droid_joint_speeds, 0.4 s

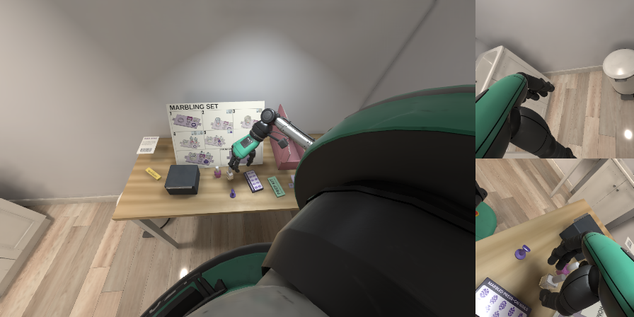R joints -5 44 7 103 81 -87 -75, 358 -318 122, 0 2 -100, 18 98 2, 37, tips 15 21 124, 24 73 125, 6 73 125, -10 40 66, -22 39 59. L joints 2 48 27 114 53 -88 1, 429 447 303, 0 0 -100, -100 0 0, 96, tips 15 12 123, 21 -106 124, 4 -106 125, -13 -107 122, -28 -104 102. Torso joints 336. Base. Head -39 49. Camera 79 -49 638, 48 -42 -77, -63 -78 3

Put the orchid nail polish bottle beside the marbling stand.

[0.60, 0.00, -0.50, -0.36, 0.05, -0.35, -0.47, 0.61, 0.000, 0.000, 0.000, 0.000, 0.000, 0.000, 0.000, 0.000, 0.000, 0.000, 0.000, 0.000, 0.000, 0.000, 0.000, 0.00, 0.00, 0.00, 0.00, 0.00, 0.00, 0.00, 0.00, 0.000, 0.000, 0.000, 0.000, 0.000, 0.000, 0.000, 0.000, 0.000, 0.000, 0.000, 0.000, 0.000, 0.000, 0.000, 0.000, 0.000, 0.000, 0.000, 0.00, 0.00]
